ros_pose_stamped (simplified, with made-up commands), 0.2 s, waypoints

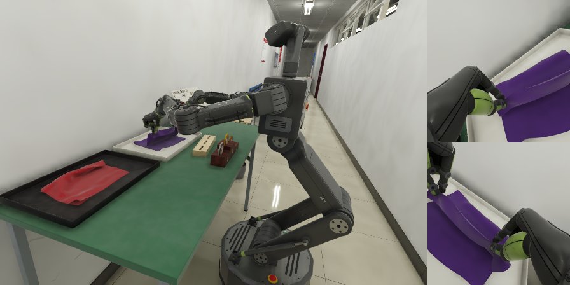R 635 -8 874, 14 18 -97, 96 21 18, 0, tips 16 38 124, 16 52 126, 6 45 63, -10 43 56, -22 42 51. L 649 164 873, 15 -15 -98, -98 6 -16, 0, tips 15 -39 126, 16 -53 126, 6 -45 63, -10 -43 56, -22 -42 51. Base. Camera -123 1083 1235, 39 -86 -33, -90 -43 6
right_pose: {position: {x: 0.6348, y: -0.0076, z: 0.8742}, orientation: {x: -0.616, y: -0.779, z: -0.113, w: 0.001}}
right_gripper: {position: 0.0000}
right_thumb: {thumb_x: 0.0156, thumb_y: 0.0381, thumb_z: 0.1245}
right_index: {index_x: 0.0164, index_y: 0.0521, index_z: 0.1258}
right_middle: {middle_x: 0.0063, middle_y: 0.0449, middle_z: 0.0630}
right_ring: {ring_x: -0.0099, ring_y: 0.0429, ring_z: 0.0558}
right_little: {little_x: -0.0218, little_y: 0.0417, little_z: 0.0507}
left_pose: {position: {x: 0.6493, y: 0.1641, z: 0.8733}, orientation: {x: -0.678, y: 0.727, z: -0.109, w: 0.004}}
left_gripper: {position: 0.0000}
left_thumb: {thumb_x: 0.0148, thumb_y: -0.0391, thumb_z: 0.1258}
left_index: {index_x: 0.0163, index_y: -0.0531, index_z: 0.1260}
left_middle: {middle_x: 0.0063, middle_y: -0.0451, middle_z: 0.0627}
left_ring: {ring_x: -0.0100, ring_y: -0.0428, ring_z: 0.0560}
left_little: {little_x: -0.0219, little_y: -0.0417, little_z: 0.0509}
base: {forward: 0.0000, left: 0.0000, turn_left: 0.000}

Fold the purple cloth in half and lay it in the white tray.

right_pose: {position: {x: 0.6244, y: -0.0067, z: 0.8558}, orientation: {x: -0.619, y: -0.780, z: -0.095, w: 0.016}}
right_gripper: {position: 0.0005}
right_thumb: {thumb_x: 0.0158, thumb_y: 0.0507, thumb_z: 0.1205}
right_index: {index_x: 0.0185, index_y: 0.0387, index_z: 0.1213}
right_middle: {middle_x: 0.0063, middle_y: 0.0450, middle_z: 0.0630}
right_ring: {ring_x: -0.0103, ring_y: 0.0425, ring_z: 0.0558}
right_little: {little_x: -0.0214, little_y: 0.0415, little_z: 0.0510}
left_pose: {position: {x: 0.6386, y: 0.1655, z: 0.8557}, orientation: {x: -0.679, y: 0.728, z: -0.092, w: -0.015}}
left_thumb: {thumb_x: 0.0161, thumb_y: -0.0552, thumb_z: 0.1204}
left_index: {index_x: 0.0188, index_y: -0.0384, index_z: 0.1208}
left_middle: {middle_x: 0.0063, middle_y: -0.0446, middle_z: 0.0631}
left_ring: {ring_x: -0.0101, ring_y: -0.0424, ring_z: 0.0562}
left_little: {little_x: -0.0215, little_y: -0.0416, little_z: 0.0510}
